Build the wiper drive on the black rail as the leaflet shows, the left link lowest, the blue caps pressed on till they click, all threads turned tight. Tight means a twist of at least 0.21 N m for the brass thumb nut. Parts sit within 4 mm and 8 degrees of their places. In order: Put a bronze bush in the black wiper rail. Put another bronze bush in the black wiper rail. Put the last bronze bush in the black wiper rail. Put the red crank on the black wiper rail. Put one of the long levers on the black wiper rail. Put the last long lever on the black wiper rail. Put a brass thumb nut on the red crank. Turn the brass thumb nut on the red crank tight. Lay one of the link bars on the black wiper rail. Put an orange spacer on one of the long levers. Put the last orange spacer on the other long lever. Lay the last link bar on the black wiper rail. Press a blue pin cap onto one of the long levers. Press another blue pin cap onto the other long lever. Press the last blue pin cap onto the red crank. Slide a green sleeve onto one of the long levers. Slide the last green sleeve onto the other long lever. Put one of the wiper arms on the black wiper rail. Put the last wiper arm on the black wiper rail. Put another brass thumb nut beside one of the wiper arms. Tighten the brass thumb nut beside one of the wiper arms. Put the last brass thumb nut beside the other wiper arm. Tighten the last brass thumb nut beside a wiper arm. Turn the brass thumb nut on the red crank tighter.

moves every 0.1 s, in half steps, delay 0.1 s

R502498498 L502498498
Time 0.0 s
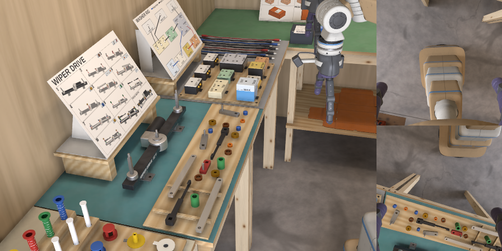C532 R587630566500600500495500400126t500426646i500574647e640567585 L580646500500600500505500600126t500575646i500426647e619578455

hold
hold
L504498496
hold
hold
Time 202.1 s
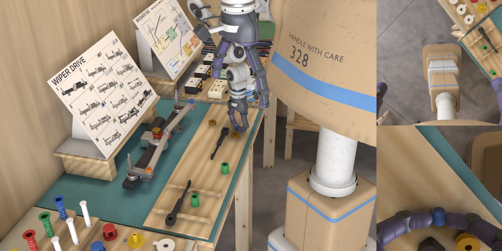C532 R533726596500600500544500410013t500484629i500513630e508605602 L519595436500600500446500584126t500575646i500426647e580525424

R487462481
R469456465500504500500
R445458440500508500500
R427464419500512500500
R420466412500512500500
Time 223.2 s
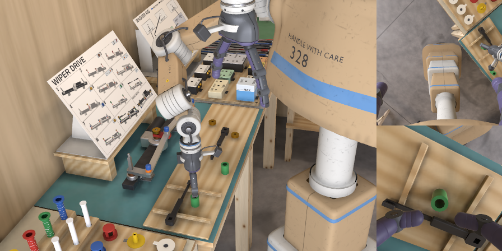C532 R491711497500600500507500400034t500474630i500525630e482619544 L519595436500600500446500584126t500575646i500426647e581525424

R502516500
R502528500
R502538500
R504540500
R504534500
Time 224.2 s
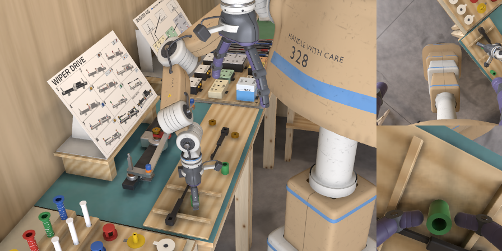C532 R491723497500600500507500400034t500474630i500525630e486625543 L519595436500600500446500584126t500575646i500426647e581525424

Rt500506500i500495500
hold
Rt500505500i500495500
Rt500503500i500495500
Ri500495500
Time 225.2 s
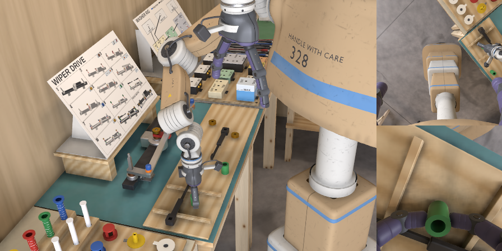C532 R491723497500600500507500400020t500480629i500517629e486625543 L519595436500600500446500584126t500575646i500426647e581525424

hold
hold
Ri500486493
hold
R502486500
R500472502
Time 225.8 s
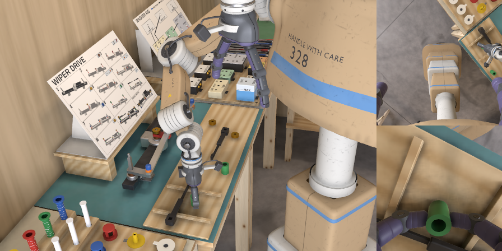C532 R491723497500600500507500400020t500481630i500517630e486625543 L519595436500600500446500584126t500575646i500426647e581525424

R488452505
R473436513
R449430526502502500500
R426426537
R418426541500502498500e476440537
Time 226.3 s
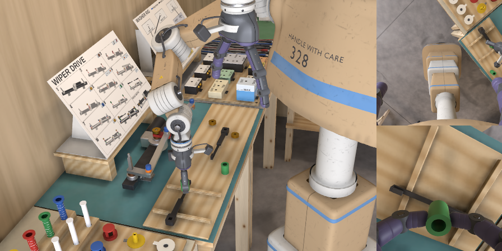C532 R482709502499600500506500400020t500481630i500517630e482617548 L519595436500600500446500584126t500575646i500426647e580525424

R416426540e477430531
R414426542500502500500e481428527
R416428542e485432519
R416428542502502500500e489436514
R420432541502504500500e492444504
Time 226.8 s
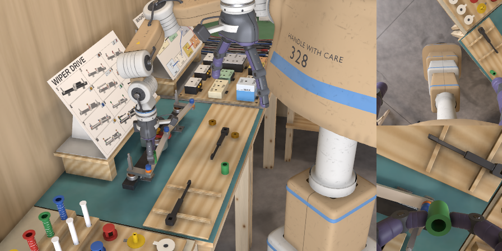C532 R459690513500600499505499400019t500481630i500517630e477600558 L519595436500600500446500584126t500575646i500426647e581525424

R426452537
R441478529
R459498520e497490482
R475504513e499490484
R492502506
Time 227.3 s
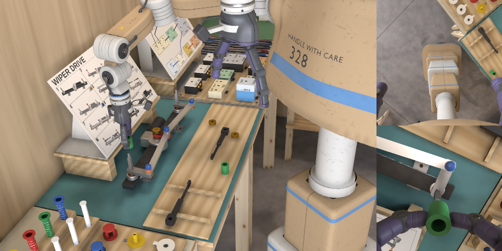C532 R443683521501600500504500400019t500481630i500517630e475591557 L519595436500600500446500584126t500575646i500426647e581525424

hold
R504498500
hold
hold
R504504498
R504512498
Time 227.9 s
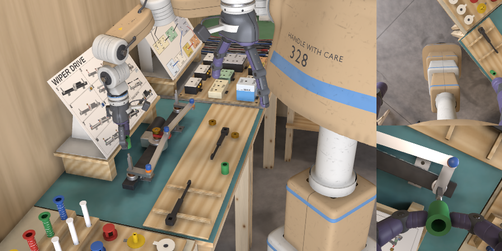C532 R442684522500600500504500400019t500481630i500517630e475590557 L519595436500600500446500584126t500575646i500426647e581524424

R504522500498502502500
R506528500
R504526500
R504526500
R504534498
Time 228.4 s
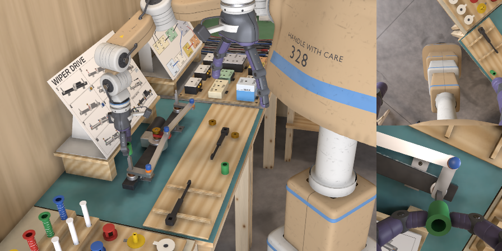C532 R442691522500600499503499400019t500481630i500517630e476594556 L519595436500600500446500584126t500575646i500426647e581524424

R506544498
R504548500
R504546500
R504534500
R504518498
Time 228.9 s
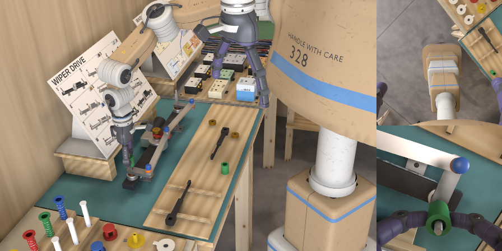C532 R442703522500600499503499400019t500481630i500517630e476601551 L519595436500600500446500584126t500575646i500426647e581524424

R504506500
hold
hold
hold
hold
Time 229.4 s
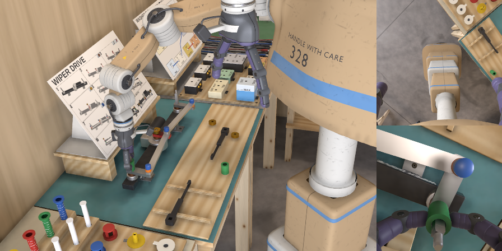C532 R442705522499600499503499400019t500481630i500517630e477603550 L519595436500600500446500584126t500575646i500426647e581524424

Rt500504498i500493496
Rt500500501i500499500
Rt500498500i500502500
Rt500496500i500504500
Rt500494500i500507500
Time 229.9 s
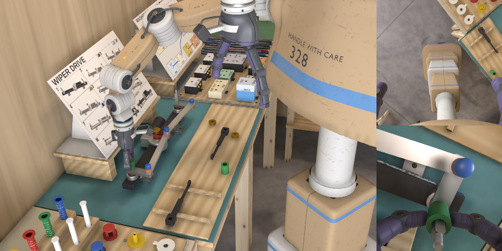C532 R442706522499600499503499400022t500480630i500518630e477603550 L519595436500600500446500584126t500575646i500426647e581524424

hold
Rt500498500
Ri500501500
Rt500501500
hold
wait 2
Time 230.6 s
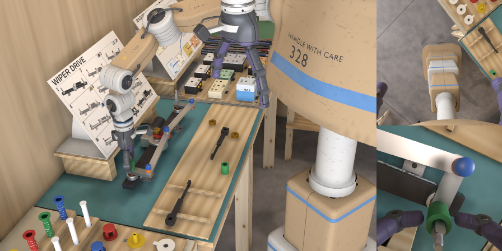C532 R442706522499600499503499400033t500475630i500525630e477603550 L519595436500600500446500584126t500575646i500426647e581524424

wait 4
R506482498
R506466498
R508444500
R514432503
R538448508500498498500
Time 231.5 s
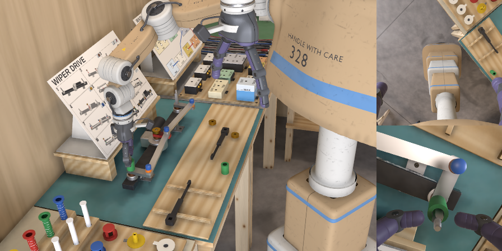C532 R442697522499600499503499400033t500475630i500525630e476600554 L519595436500600500446500584126t500575646i500426647e581524424

R566480511
R593506516e512500551
R615520519t500499500i500501500e516506553
R629524522e518514547
R631526522500498498500e517518535
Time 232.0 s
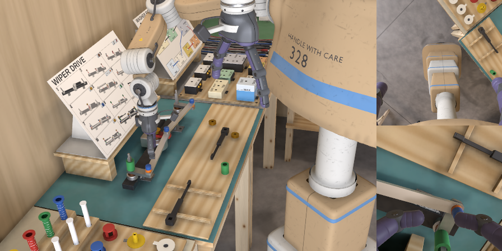C532 R464696525499600499504499400034t500475630i500525631e479597567 L519595436500600500446500584126t500575646i500426647e581525424

R627526519
R631526522
R629524522
R627526523502498500500
R613528519
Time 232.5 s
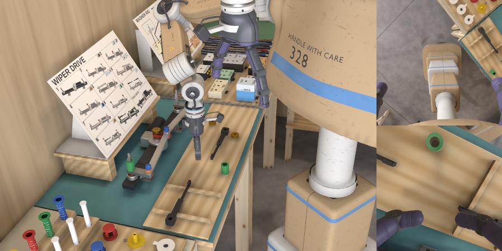C532 R498704531500600500505500400035t500474630i500525631e483603574 L519595436500600500446500584126t500575646i500426647e581525424

R597528514
R566522509
R540518506
R518508503
hold
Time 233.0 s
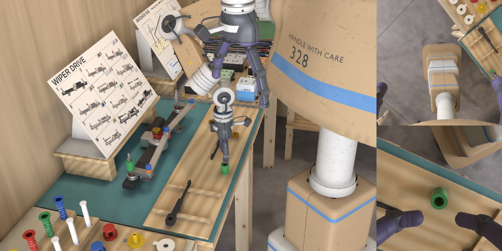C532 R516711534499600500505500400035t500474630i500525631e486614572 L519595436500600500446500584126t500575646i500426647e580525424

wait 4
R502498498
hold
hold
hold
R502506500
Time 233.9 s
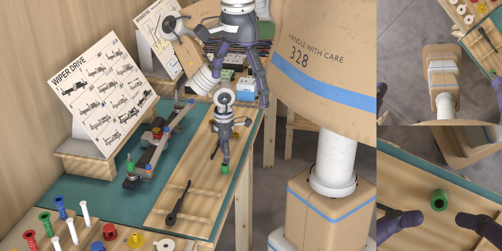C532 R516711534500600500505500400035t500474630i500525631e486614572 L519595436500600500446500584126t500575646i500426647e580525424

R502516500
R502528500e502508496
R502538498
R502540498
R504534500
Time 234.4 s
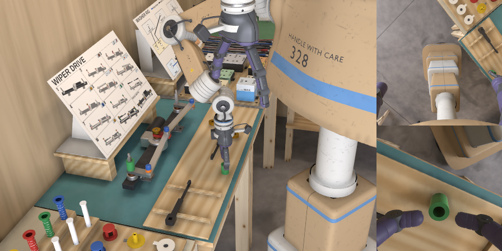C532 R516718534500600501505501400035t500474630i500525631e487616571 L519595436500600500446500584126t500575646i500426647e580525424

R504522500
R502512500
R502504500
hold
hold
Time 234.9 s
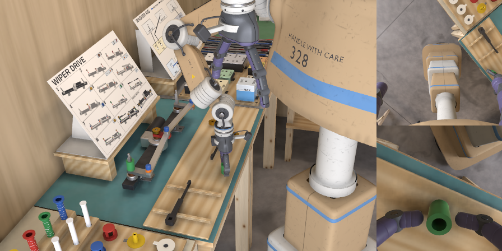C532 R516723534500600500505500400035t500474630i500525631e489620570 L519595436500600500446500584126t500575646i500426647e580525424

Rt500505500i500495500
hold
Rt500505500i500495500
Ri500495500
Rt500502500i500495500
Rt500498499i500498499
